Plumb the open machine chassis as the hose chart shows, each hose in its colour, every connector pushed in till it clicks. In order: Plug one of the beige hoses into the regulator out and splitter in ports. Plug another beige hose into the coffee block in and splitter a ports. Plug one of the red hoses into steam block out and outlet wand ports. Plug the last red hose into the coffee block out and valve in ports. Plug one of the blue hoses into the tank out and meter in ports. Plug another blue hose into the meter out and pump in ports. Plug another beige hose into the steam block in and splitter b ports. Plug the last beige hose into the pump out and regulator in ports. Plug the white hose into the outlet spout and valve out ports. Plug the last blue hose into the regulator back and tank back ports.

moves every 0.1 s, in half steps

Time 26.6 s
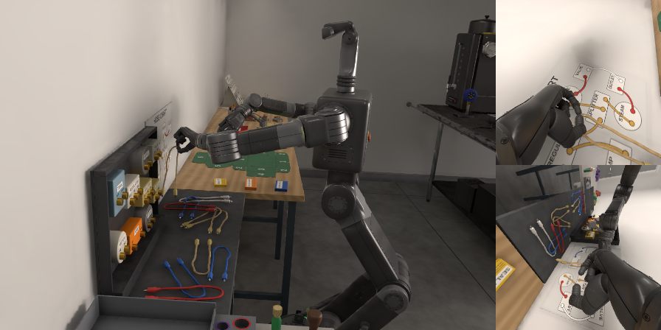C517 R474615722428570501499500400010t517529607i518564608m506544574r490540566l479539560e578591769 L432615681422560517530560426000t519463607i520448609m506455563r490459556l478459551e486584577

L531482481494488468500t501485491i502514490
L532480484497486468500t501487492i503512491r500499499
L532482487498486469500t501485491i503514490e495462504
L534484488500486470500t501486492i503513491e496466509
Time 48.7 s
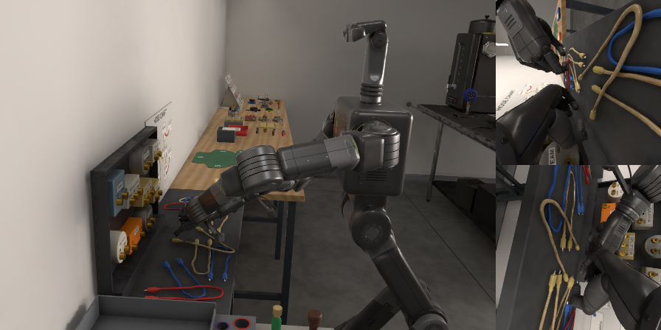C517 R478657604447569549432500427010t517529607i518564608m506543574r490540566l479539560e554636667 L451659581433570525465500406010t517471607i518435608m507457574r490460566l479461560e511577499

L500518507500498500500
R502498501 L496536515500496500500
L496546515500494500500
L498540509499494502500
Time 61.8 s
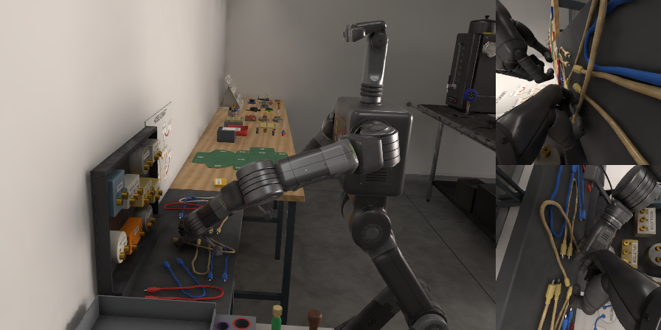C517 R474659600444570545438500422010t517529607i518565608m506543574r490540566l479539560e551635666 L450670582433570526464500407000t517464605i521447608m506457571r490460563l479461557e512586502

R478486513500510500500 L489468472502490501500m500500497
R474488515500516500500 L483474453500482500500i500507496m500500497r500500497l500500498
R474496515500516503500 L482486444500482500500m500500497l500500498
R479510515500514503500 L482492447499486502500m500500497r500499497l500500498
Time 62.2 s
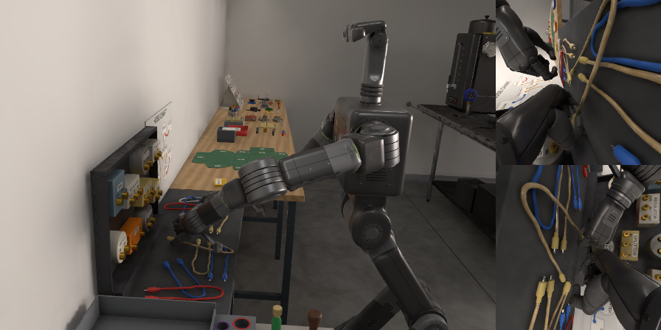C517 R468657603448570550431500428010t517529607i518565608m506543574r490540566l479539560e549634664 L447665573431569519474500404000t517464606i519447608m506457567r490460559l479460554e514583496

R487514510500510500500 L487498463
R496508505500504500500 L495498484500498500500t501493497m500499497l500499498
Lr499499499
hold
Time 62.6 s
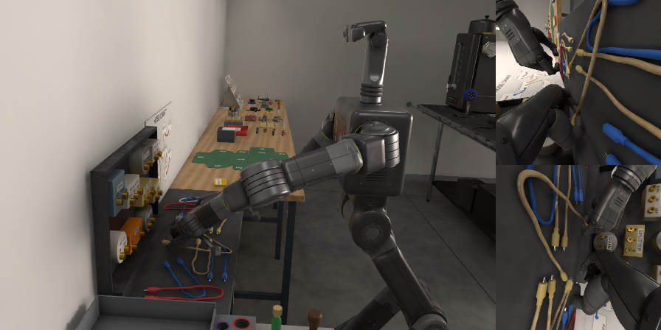C517 R467660605450569552428500431010t517529607i518565608m506543574r490540566l479539560e549635662 L445665568430569517477500403000t517464606i519447608m506456563r490459557l479459551e515583493

hold
R494516495502494497500 Lm500499499r500499499l500499500
R486536492508488493500
R486542492510484490500
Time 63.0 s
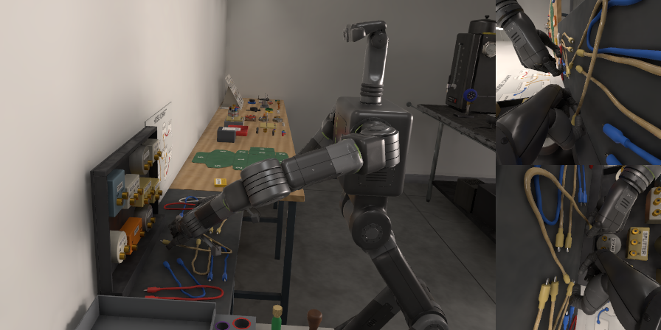C517 R465663604450569552431503428010t517529607i518565608m506543574r490540566l479539560e548635662 L445665568430569517477500403000t517464606i519447608m506455562r490458556l478458551e515583493

R494536495510482490500
R498528499508486493500
R502524501506490495500
R502520501502494497500
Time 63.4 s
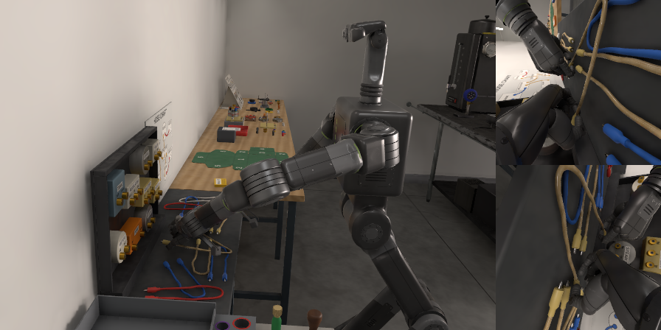C517 R464670603448569551438512422010t517529607i518565608m506543574r490540566l479539560e546634662 L445665568430569517477500403000t517464606i519447608m506455562r490458556l478458551e515583493

R502516501
hold
R503512502501500498500
hold
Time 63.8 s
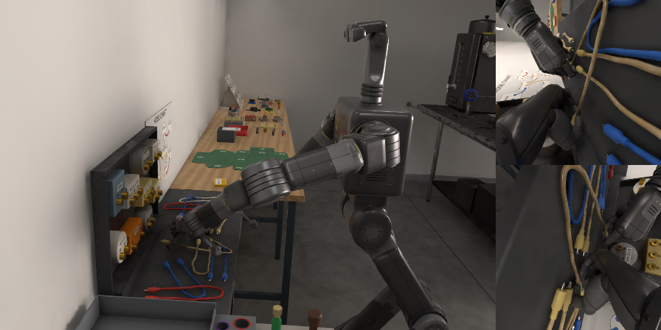C517 R463671603447569550440511421009t517529607i518563606m506543574r490540566l479539560e546633662 L445665568430569517477500403000t517464606i519447608m506455562r490458556l478458551e515583493

Ri499502502
R506510502
Ri499503503
Ri499504503 Le504506495
hold
Le510516490
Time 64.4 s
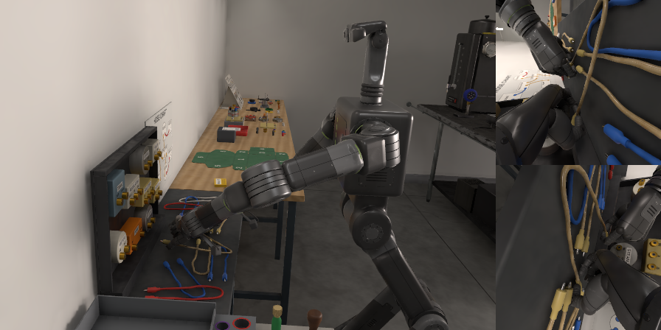C517 R463671603447569550440511421009t517529607i518563607m506543574r490540566l479539560e546634663 L445665568430569517477500403000t517464606i519447608m506455562r490458556l478458551e515584493

Ri499504503
Le509518492
Ri499505503
Le509520492
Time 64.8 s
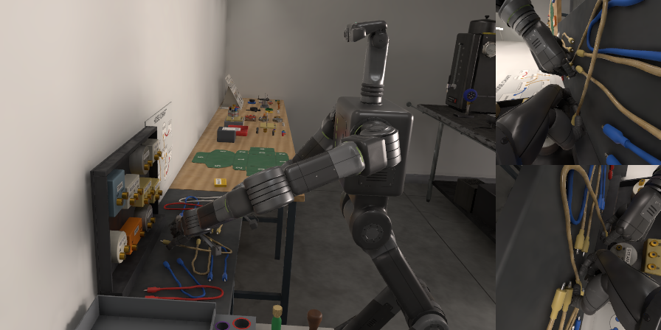C517 R464671603447569550440511421009t517529607i518563607m506543574r490540566l479539560e546634663 L445665568430569517477500403000t517464606i519447608m506455562r490458556l478458551e517587491

L499496502
Le510522493
Ri499506503
Le513524492
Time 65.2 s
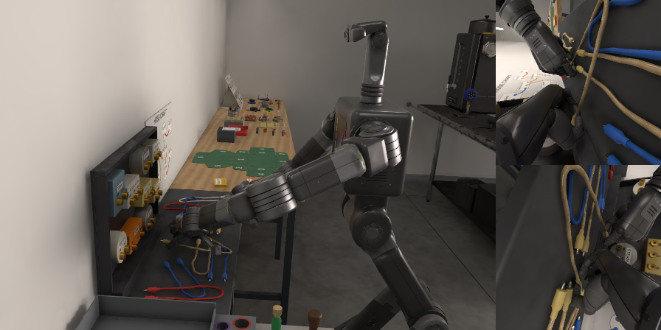C517 R464671603447569550440511421009t517529607i518564607m506543574r490540566l479539560e546634663 L445665568430569517477500403000t517464606i519447608m506455562r490458556l478458551e518591490

Le516528492
Le518532493
Le516532495
Le518536496
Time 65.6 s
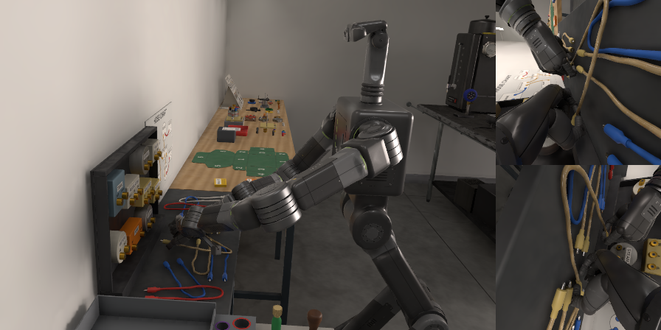C517 R464671603447569550440511421009t517529607i518564607m506543574r490540566l479539560e546633663 L445665568430569517477500403000t517464606i519447608m506455562r490458556l478458551e522597489

Le520538497
Ri499506504
hold
Ri499507504
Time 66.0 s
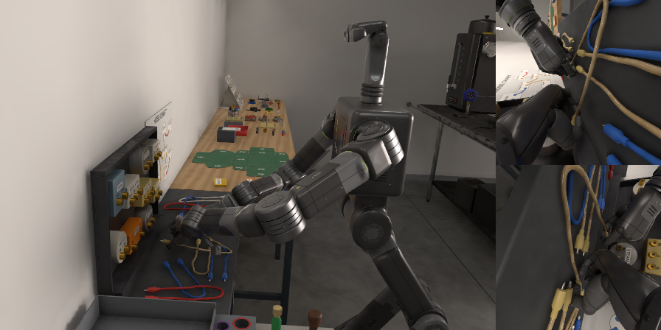C517 R464671603447569550440511421009t517529607i518564608m506543574r490540566l479539560e546634663 L445665568430569517477500403000t517464606i519447608m506455562r490458556l478458551e524602488

hold
hold
Rt500505500i500498502
Ri500496501
Ri501495500
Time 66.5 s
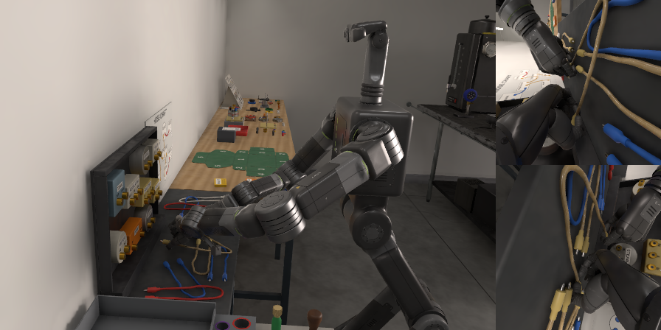C517 R463671602447569550440511421004t517533607i518562608m506543574r490540566l479539560e546634662 L445665568430569517477500403000t517464606i519447608m506455562r490458556l478458551e524602488

Rt500502500i501495500
Ri501495500
Rt500502500i501495500
Rt500503500i501495500
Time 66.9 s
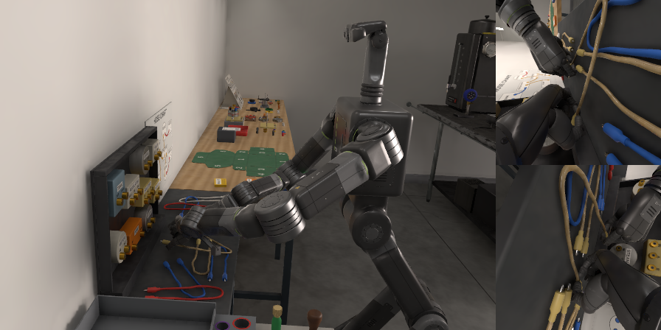C517 R463671602447569550440511421001t517535607i518558608m506543574r490540566l479539560e546634662 L445665568430569517477500403000t517464606i519447608m506455562r490458556l478458551e524602488

Ri500495500
Rt500503499
Rt500500499i500498499
Rt501506496i502492496m500500498r500500498l500501498
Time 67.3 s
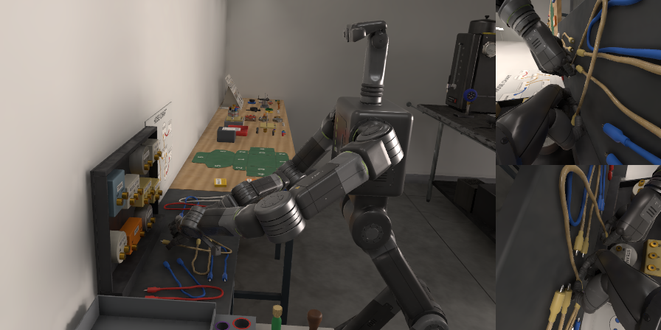C517 R463671602447569550440511421000t517536607i518557608m506543574r490540566l479539560e546634662 L445665568430569517477500403000t517464606i519447608m506455562r490458556l478458551e524602488

Rt502512492i503487492m500500497r500500497l500500497
R504500505t502514491i503485491m500500497r500500497l501500497 L502492501
R499474502m500500497r500500497l501500497 L502476501
R491442496500494500500m500500497r500500497e474478508 L501454498
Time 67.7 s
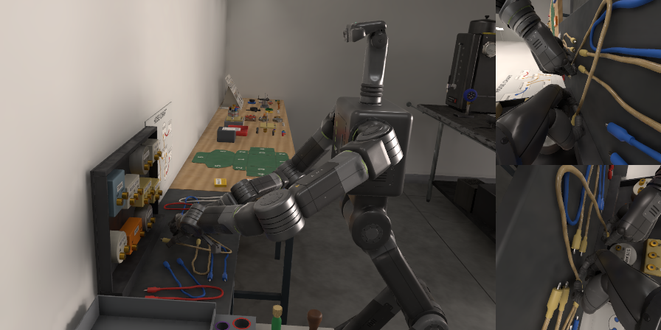C517 R463668602448569550440512421000t517537606i519556608m506543570r490540562l479539556e545633662 L445663568430569517477500403000t517464606i519447608m506455562r490458556l478458551e524600488

R485410486498484503500t502512493i502488493m500500497r500500497l500500498 L501434496500496500500
R485402484498474503500t501508496i501492496m500500497r500500497l500500498 L503422492500492500500
R481404481496466502500t501507496i501493496m500500497l500501498 L504414485500490500500
R477410481493464502500m500500497r500501497l500501498 L504412478500488500500e496416472
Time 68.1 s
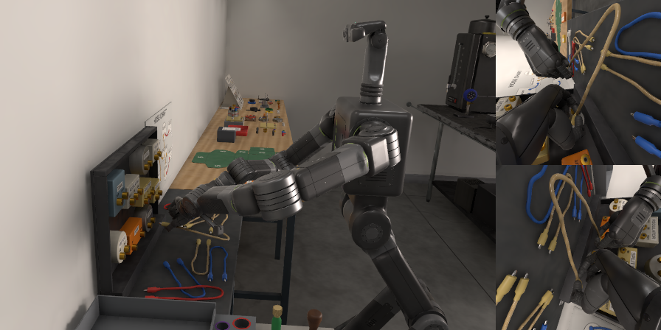C517 R458649598438569537456509411000t518536607i519555608m506544566r490540559l479540553e538626667 L445647565429569513482500402000t517464606i519447608m506455562r490458556l478458551e522586483

R477414478493462502500t501509495i501491495m500500497l500501498 L503414472500484500500r500499499e503420472
R475420477493462502500m500501498 L505416466500484500500
R472418474492462501500m500501498r500501499l500501499 L504418461501486498500
R467420473493464500500t501511494i502490494m500501499 L503426455501486498500
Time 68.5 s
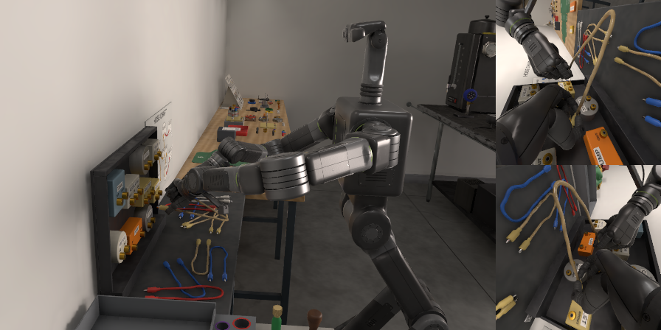C517 R452632592430569516482504402000t517536607i519555608m506545563r490541557l478541551e531615671 L445630557428569505493500400000t517464606i519447608m506455562r490457556l478458551e524572476

R464414468494468501500t501512493i502488493r499501499l500501499 L496428455500488500500
R462418467494474501500t501509495i502491495r499501499 L489438462500492500500
R467430471496484499500t501507496i501493496 L480454473
R479452482i499493496r500502499 L479472485
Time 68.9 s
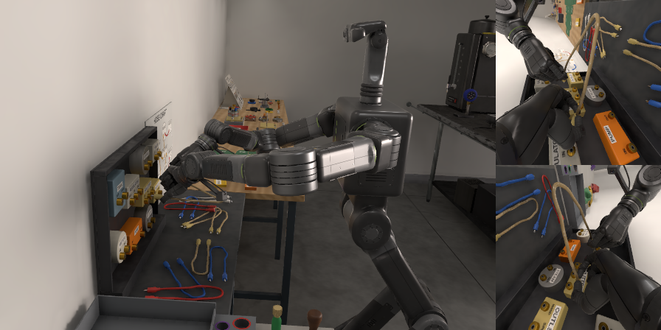C517 R445617585428570503497501400000t517536606i520555608m506545563r490542556l478542551e522603669 L442619550428569502498501400000t517464606i519447608m506455562r490457556l478458551e528568471

R492476491t501508496 L486486495
hold
hold
hold
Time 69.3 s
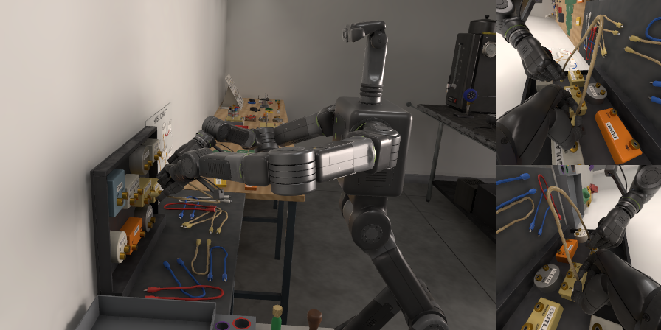C517 R444616584428570503497501400000t517536607i519555608m506545563r490543555l478542550e520602667 L441618549428569502498500400000t517464606i519447608m506455562r490457556l478458551e528568472

hold
hold
L499492502
L496488502
L493490502
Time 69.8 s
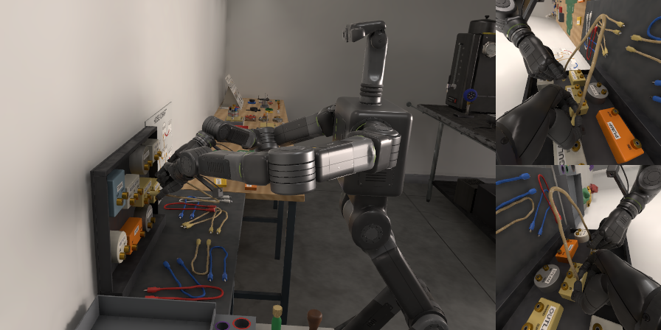C517 R444616584428570503497501400000t517536607i519555608m506545563r490543555l478542550e520602667 L440617549428569502498501400000t517464606i519447608m506455562r490457556l478458551e528567472

L492496501498500499500
L492498501
L492496504
L493496502
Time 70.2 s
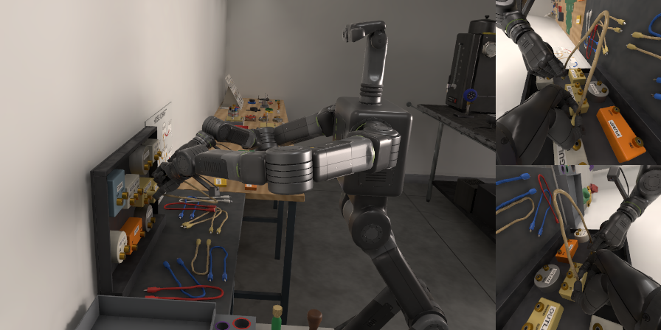C517 R444616584428570503497501400000t517536607i519555608m506545563r490543555l478542550e520602667 L438617549428570502498500400000t517464606i519447608m506455562r490457556l478458551e526568473

L496496502
L497496500
L497496500
L497494500
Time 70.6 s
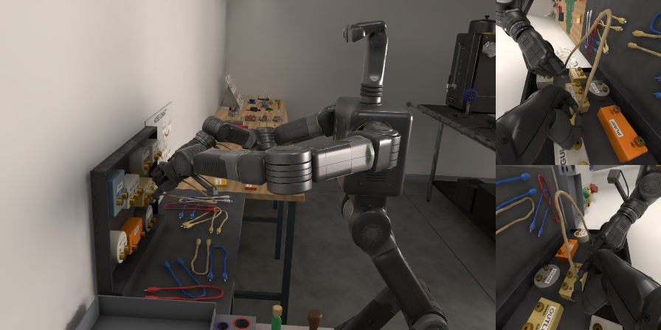C517 R444616584428570503497501400000t517536607i519555608m506545563r490543555l478542550e520602667 L437617549428570502498500400000t517464605i519447608m506455562r490457556l478458551e526568474

L499494502
Lt502491496i502509495
L499496502t502489495i502511494
Lt502488494i502512492
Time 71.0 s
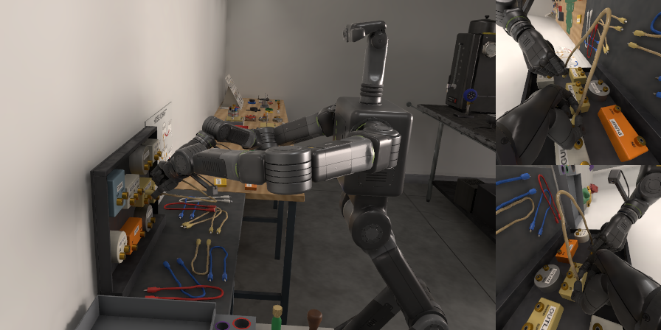C517 R444616584428570503497501400000t517536607i519555608m506545563r490543555l478542550e520602667 L437616549428570502498500400000t517464605i520447608m506455562r490457556l478458551e526568474

Lt502486493i502513491
Lt502485492i502514490
hold
L499496502i503514491
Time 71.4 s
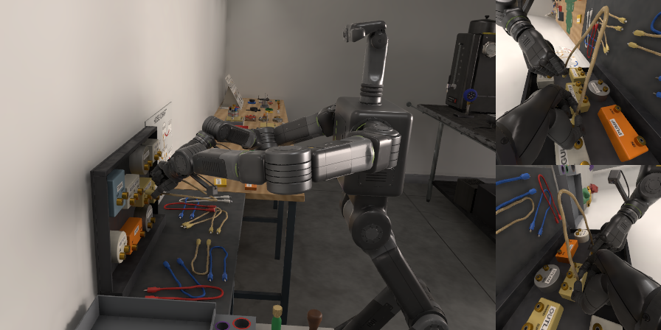C517 R444616584428570503497501400000t517536607i519555608m506545563r490543555l478542550e520602667 L437616549428570502498500400000t517463605i519447607m506455562r490457556l478458551e526568474

L490496500
L481496499500500503500
L474494498
L470494497
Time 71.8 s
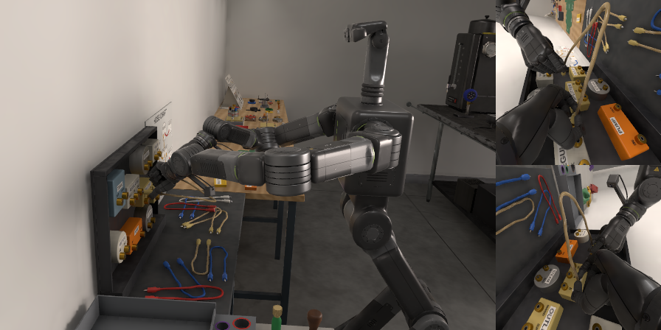C517 R444616584428570503497501400000t517536607i519555608m506545563r490543555l478542550e520602667 L435617549428570502497500400000t518463603i519448606m506455562r490457556l478458551e525569475

hold
hold
L493492502e500490500
L502492504e502488497
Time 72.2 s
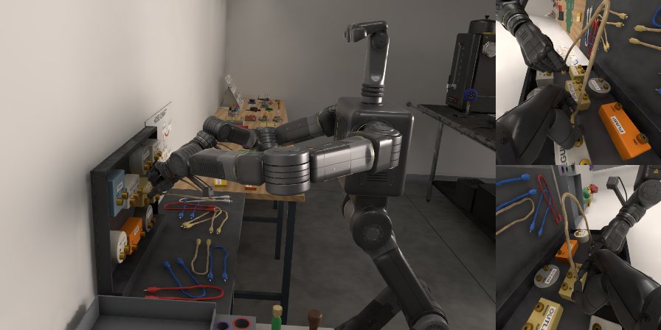C517 R444616584428570503497501400000t517536607i519555608m506545563r490543555l478542550e520602667 L434616549428569502497500400000t518463604i519448606m506455562r490457556l478458551e524569475

L505494504500500500500e501488498
Le500496500
L500494503
hold
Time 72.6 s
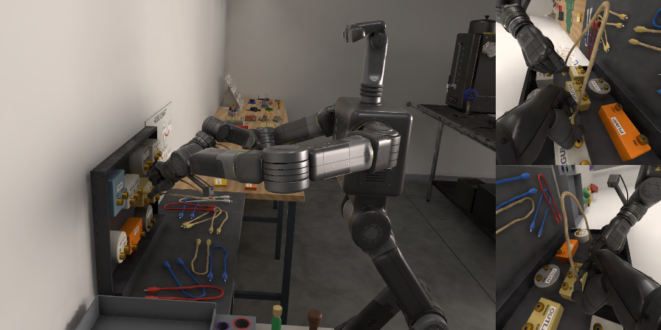C517 R444616584429570503497501400000t517536607i519555608m506545563r490543555l478542550e520602667 L434616549428570502497500400000t517463604i519447607m506455562r490457556l478458551e525568475

hold
Lt502488495i503511493m500500501r500500501
Lt501497499i501502498m500501505r500500503l500500502
Lt500506502i499490500m500501509r500501505l501503505
Lt500510504i498486501m500501506r500502505l501503506
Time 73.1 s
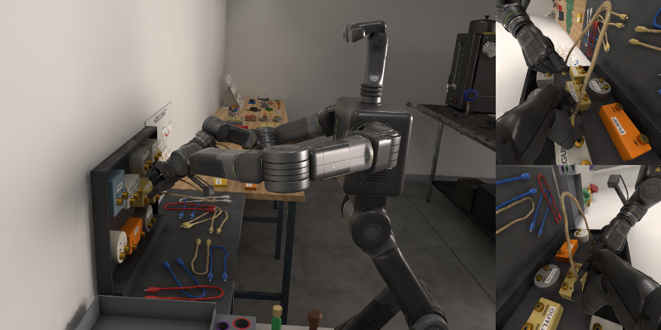C517 R444616584428570503497501400000t517536607i519555608m506545563r490543555l478542550e520602667 L434616549428569502497500400000t518464605i519445607m506456567r490457559l478459553e525568475

Lt500511504i498487501m500500503l501502506
Lt500505500i499494500m500500502r500500502
Li500499500m500500504r500500502
Lr500500502
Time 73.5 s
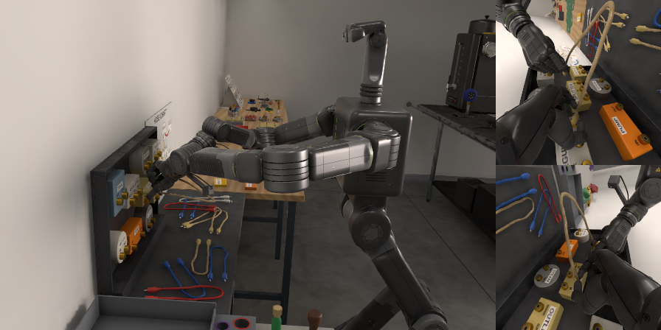C517 R444616584428570503497501400000t517536607i519555608m506545563r490543555l478542550e520602667 L434616549428569502497500400014t518473607i517433607m506456572r490459563l479461559e525568475

R503504492 L510490500r500500502
R504518481 L523474499500502500500m500500501r500500502
R507534463 L536466485500506503500
R508548449499498502500 L547470457500514507500r500501501
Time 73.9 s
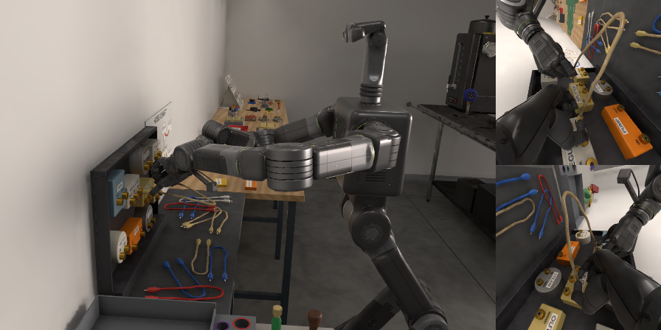C517 R444620581429570503497501400000t517536607i519555608m506545563r490543555l478542550e520604664 L438612548428569503495500400013t518473606i517433608m506456574r490459565l479461559e527566472

R508556436 L552480434501520508500
R503560435 L552492419501522508500
R497552443 L547498423502518507500
R487538460499500502500i502492495 L536500437500510503500
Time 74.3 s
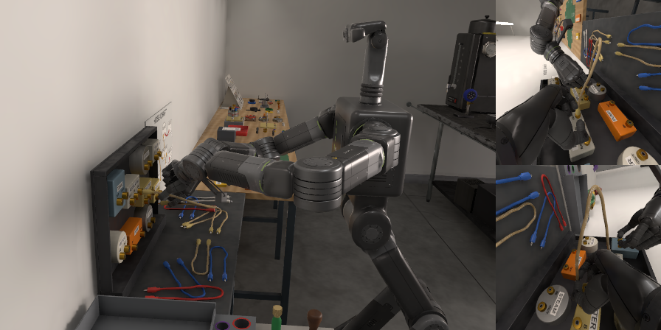C517 R444632567428570502498501400000t517536607i519555608m506545563r490543555l478542550e520609654 L448610533425564514482500402013t518473606i517433608m506456574r490460566l479461559e541571460

R484522478t502510495i502491495 L523500462499504502500
Rt501508496i501493496 L511500486
hold
hold
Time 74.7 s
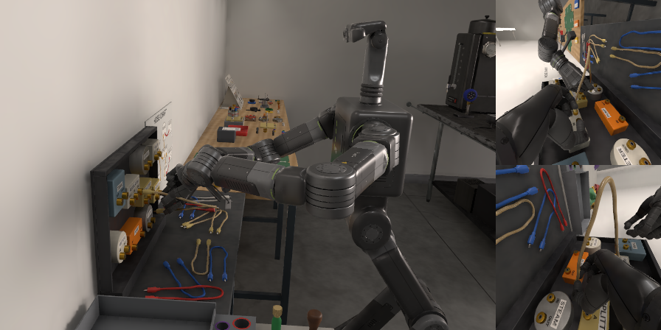C517 R442635564428569502498500400000t517536607i519555608m506545563r490543555l478542550e520610650 L451610528425564515480500402013t518473606i517433608m506456574r490460566l479461559e545572458

hold
hold
hold
hold
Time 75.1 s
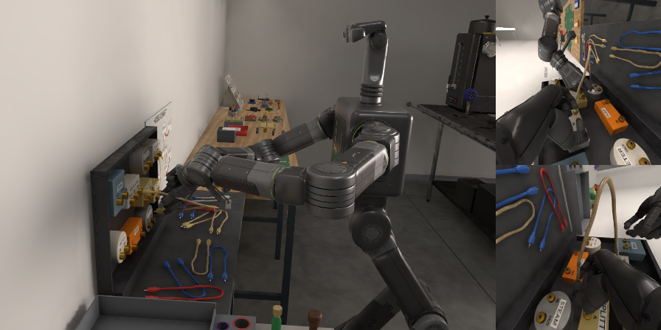C517 R442635564428569502498500400000t517536607i519555608m506545563r490543555l478542550e520610650 L451610528425564515481500402013t518473606i517433608m506456574r490460566l479461559e545572458

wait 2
R500484503499500504500
R498470503500500507500
R496462502498500509500
R495466504500500507500
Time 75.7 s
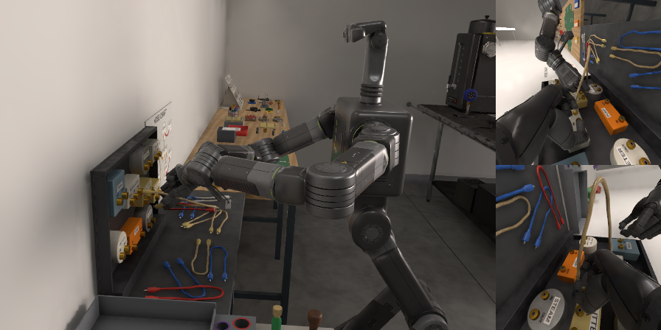C517 R441630564425566501498500400000t517536607i519555608m506545563r490543555l478542550e520609651 L451610528425564515481500402013t518473606i517433608m506456574r490460566l479461559e545572458

R493478502501500506500
R490488503
R492496501
R492498501
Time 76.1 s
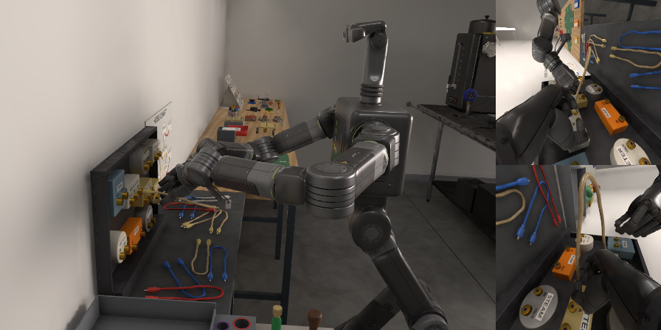C517 R439627565424565502498500400000t517536607i519555608m506545563r490543555l478542550e519608650 L451610528425564515481500402013t518473606i517433608m506456574r490460566l479461559e545572458

R493500502
R495500504
R495500504
R494502505t501509495i502491495
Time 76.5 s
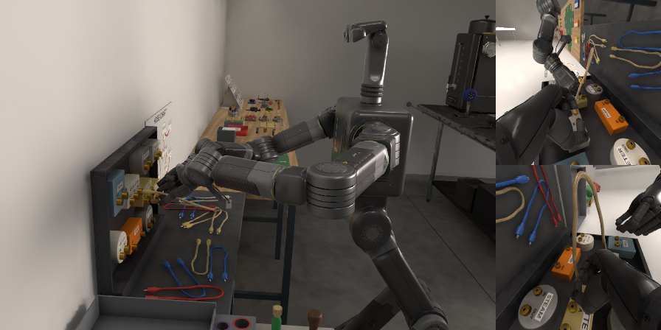C517 R438628564424565502498500400000t517536606i519555608m506545563r490543555l478542550e518607650 L451610528425564515481500402013t518473606i517433608m506456574r490460566l479461559e545572458

R492504507500502493500t501511494i502490494 L500498503
R492504507500502487500t501513493i502488493
R494500505498500489500t502514492i503487492
Rt502515491i503486491
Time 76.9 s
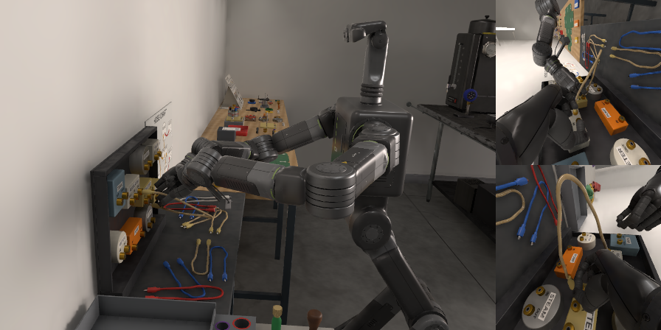C517 R437629565428569502498500400000t517540605i520551606m506545563r490543555l478542550e517606649 L450610528425564515481500402013t518473606i517433608m506456574r490460566l479461559e545572458

Rt502512493i502489494
Rt502513492i502489493
Ri502488493
Rt503514492i503488492
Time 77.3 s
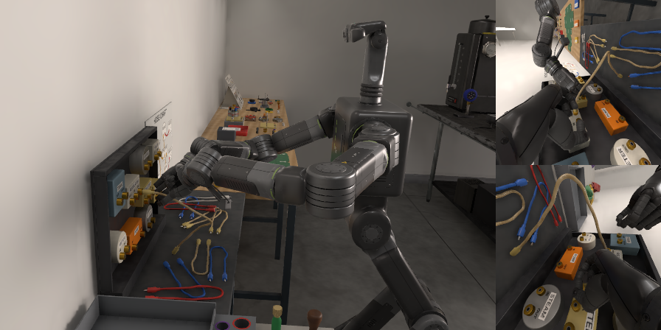C517 R437629565428570502498500400000t517541605i520551606m506545563r490543555l478542550e517605649 L451610528425564515481500402013t518473606i517433608m506456574r490460566l479461559e545572458

Rt502514492
Ri502488492
Rt502509494i502492495m500501498r500501498l500501499
Rt501505497i501496498m500501497l500501498
